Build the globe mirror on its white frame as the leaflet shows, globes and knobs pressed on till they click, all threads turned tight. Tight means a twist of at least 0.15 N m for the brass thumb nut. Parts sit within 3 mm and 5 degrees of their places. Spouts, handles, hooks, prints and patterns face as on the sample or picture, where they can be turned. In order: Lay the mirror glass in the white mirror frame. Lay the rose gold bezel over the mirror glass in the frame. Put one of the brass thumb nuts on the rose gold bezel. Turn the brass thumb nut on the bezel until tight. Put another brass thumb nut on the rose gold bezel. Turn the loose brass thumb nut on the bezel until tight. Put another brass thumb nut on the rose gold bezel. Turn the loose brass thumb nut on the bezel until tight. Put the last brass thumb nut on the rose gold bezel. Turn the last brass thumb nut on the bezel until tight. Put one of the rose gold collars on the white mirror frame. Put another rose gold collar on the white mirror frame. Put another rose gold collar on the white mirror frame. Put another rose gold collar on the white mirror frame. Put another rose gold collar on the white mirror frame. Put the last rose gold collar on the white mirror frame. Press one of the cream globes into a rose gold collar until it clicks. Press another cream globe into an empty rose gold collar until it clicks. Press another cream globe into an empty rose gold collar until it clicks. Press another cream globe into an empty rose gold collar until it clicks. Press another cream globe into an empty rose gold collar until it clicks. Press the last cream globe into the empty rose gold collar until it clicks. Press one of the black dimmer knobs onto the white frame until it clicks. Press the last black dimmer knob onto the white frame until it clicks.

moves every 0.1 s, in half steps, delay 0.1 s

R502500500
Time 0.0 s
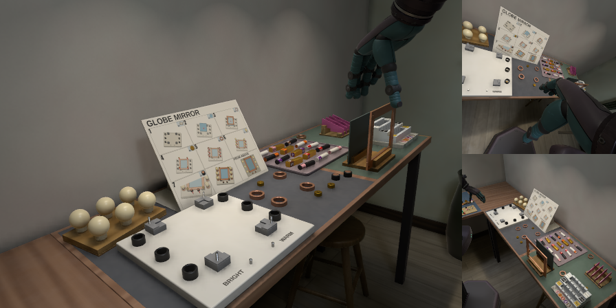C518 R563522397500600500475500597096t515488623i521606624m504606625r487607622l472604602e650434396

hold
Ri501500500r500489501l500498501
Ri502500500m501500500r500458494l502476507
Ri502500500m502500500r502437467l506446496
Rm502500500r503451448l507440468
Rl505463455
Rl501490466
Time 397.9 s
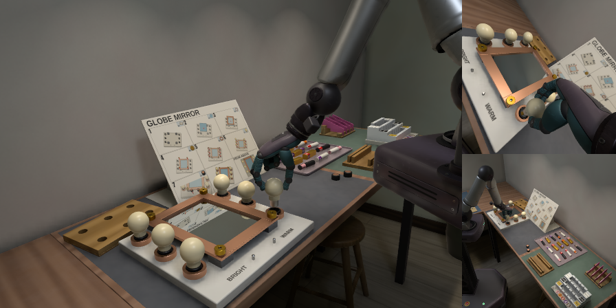C518 R525580439500600500402500519039t516519624i524573625m506573626r490543556l478542551e592450445

R505512495
R505512497
R504514499t500521495
R502516499
hold
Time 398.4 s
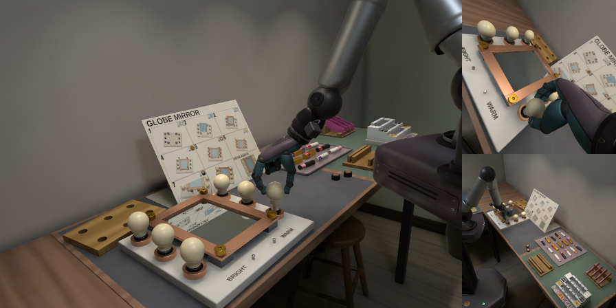C518 R525584439500600500402500519039t516519624i524573625m506573626r490543556l478542551e591453448

hold
hold
hold
R502504499t501525494i499488498m500488496
R502510499t503538487i498481495m500481493
R502516499t504543483i497478493m500479491
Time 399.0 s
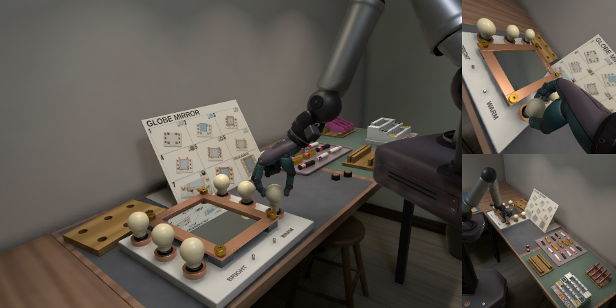C518 R525585439500600500402500519038t515520624i524573625m506573625r490543556l478542551e589454449

R502522499t504545482i497476493m499477491
R502524499
R502526499
R502530500
R502538500
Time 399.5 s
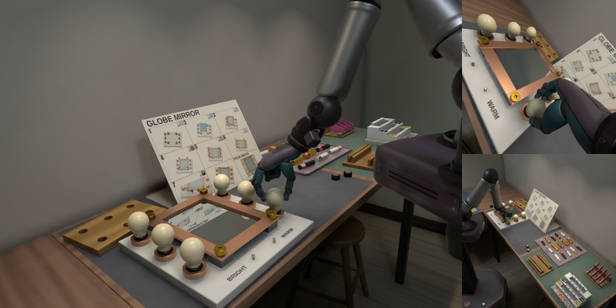C518 R525587439499600500402499519038t515520624i524572625m505573625r490543556l478542551e587456451

hold
hold
hold
hold
R504524499
R506514500
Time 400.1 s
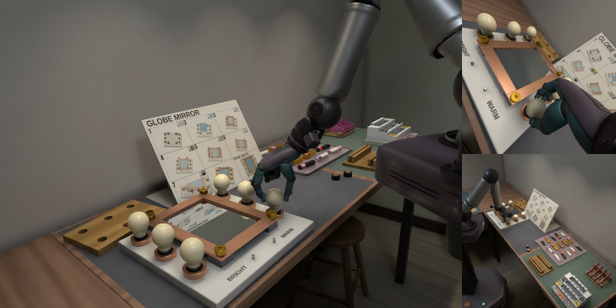C518 R525588439500600500402500519038t514519624i524572625m505572625r490543556l478542551e587457451

R506504500
R506494500
R506494500
hold
R504496499
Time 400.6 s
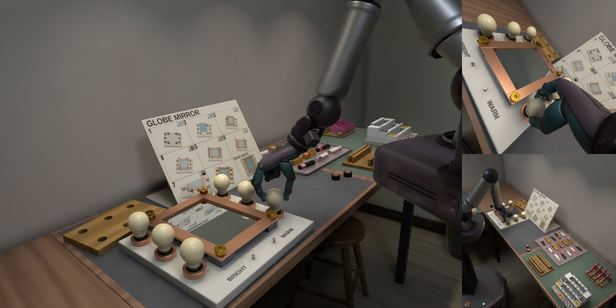C518 R525587439500600500402500519037t515520624i524572625m505573625r490543556l478542551e588456450

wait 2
Rt502524494i499487497m500488496
R504498499t500499500i500499500m500499500
Rt500498500i500502500m500502500
Rt500498500i500502500m500502500
hold
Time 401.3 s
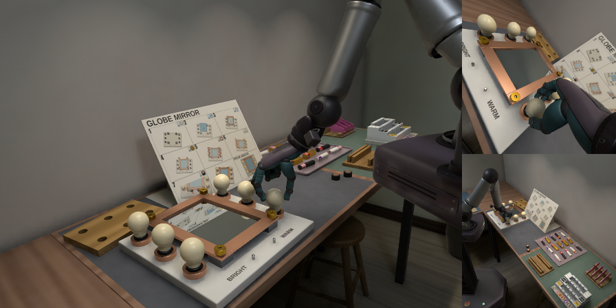C518 R525587439500600500402500519043t515518624i524576626m505576626r490543556l478542551e588456451

R502496500
R505472503t500506499i499497499m501497499r500497510l501498508
R512446509500502500500t501513498i499493499m501494498r500498507l501498507
R532430529502506500500t501519496i499490498m501491497r500500502l500499502
R553434551500510500500t500497501i500500501m500500501r500500502l500500502
R574458575500512500500i500504501r500499503
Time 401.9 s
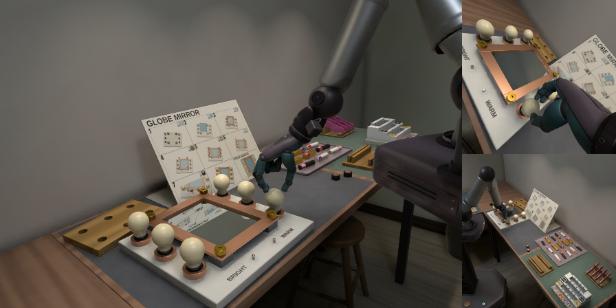C518 R529578443500600500402500522023t516531622i523569625m506570624r490541562l479540557e598448444

R587484586500512500500l501499503
R592504592500512500500l500500501
R594514594500512500500r500500501l500500501
R594520594500514500500t500499500
R596522595500514500500
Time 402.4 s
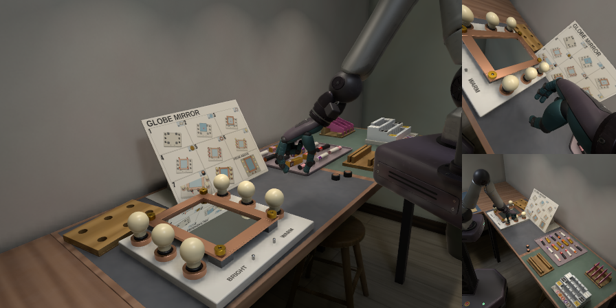C518 R547577462500600500405500531038t515521625i523573626m506573626r490540566l479539560e620450452

R596522595500512500500
R594524594500512500500
R594524594500512500500
R592526592500514500500
R594528592502514500500
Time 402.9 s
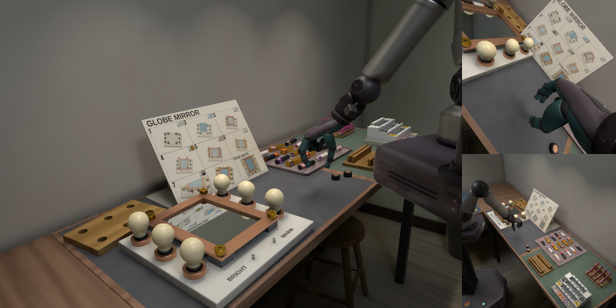C518 R566583482500600499408500539038t515520625i523573626m506573626r490540566l479539560e642460457

R594530592502512500500
R592530594500512498500
R592532594500512498500
R588536591500512498500
R586540584500512500500
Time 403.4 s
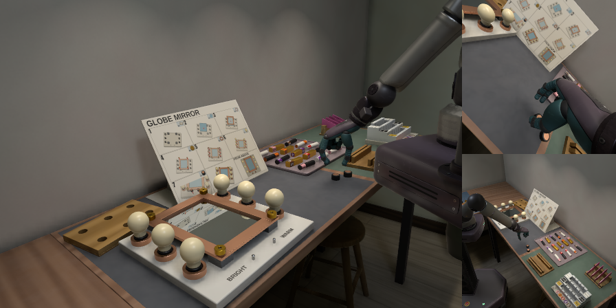C518 R585589502500600500412500547038t515520625i523573626m506573626r490540566l479539560e659471459

R573548570502510500500
R555550553502508500500
R533538531
hold
R505506503
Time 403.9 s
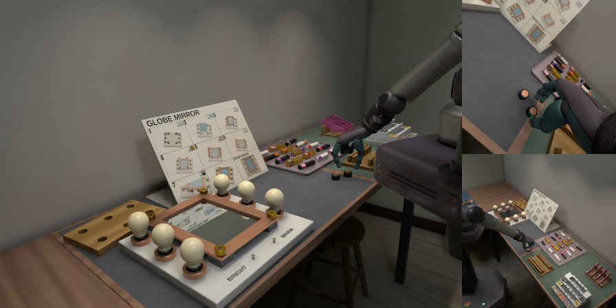C518 R596598512500600500414500551038t515520625i523573626m506573626r490540566l479539560e667482461

hold
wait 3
R499498498
R497498497
hold
hold
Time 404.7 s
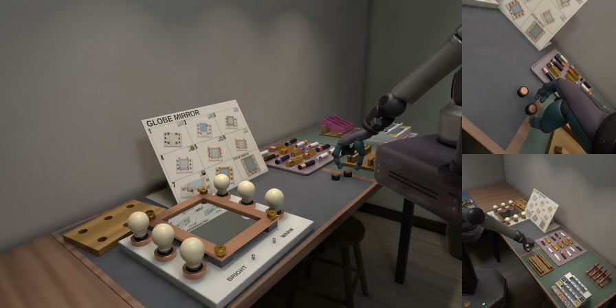C518 R596598513500600500414500551038t515520625i523573626m506573626r490540566l479539560e667482461

hold
R499512498
R497526497
R497532497
R499528498
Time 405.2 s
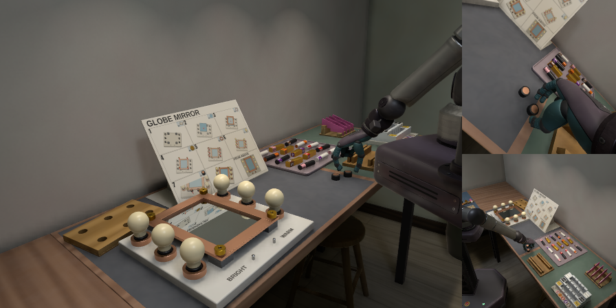C518 R595601512500600500414500551038t515520625i523573626m506573626r490540566l479539560e666485463

hold
R500508498
hold
hold
hold
R500498498t500506500i500495500m500494500
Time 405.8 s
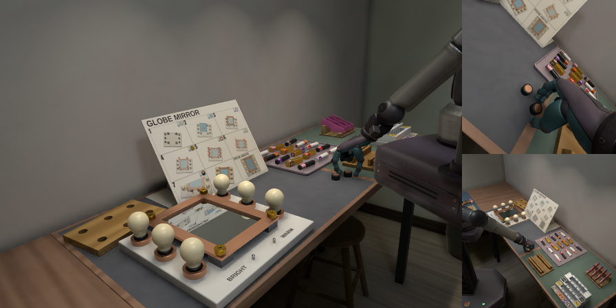C518 R595604512500600500414500552038t515520625i523573626m506573626r490540566l479539560e666486463

R502498499
Rt500505500i500495500m500494500
Rt500505500i500494500m500494500
Rt500504500i500495500m500494500
Rt500500499i500494500m500497500
